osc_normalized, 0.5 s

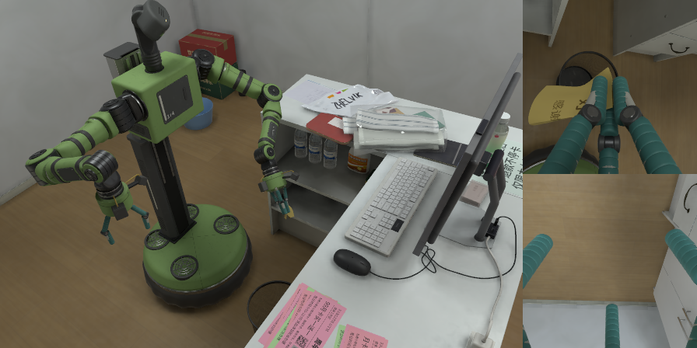R 391 -484 1019, 0 0 -100, 82 57 0, 102. L 571 30 728, 62 -35 -70, 38 -65 66, 7. Camera 1183 -849 1858, -47 58 -66, 81 58 -7

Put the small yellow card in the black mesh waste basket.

[0.000, 0.000, 0.000, 0.000, 0.000, 0.000, -1.00, 0.126, -0.596, -0.368, 0.055, -0.173, -0.267, 0.91]
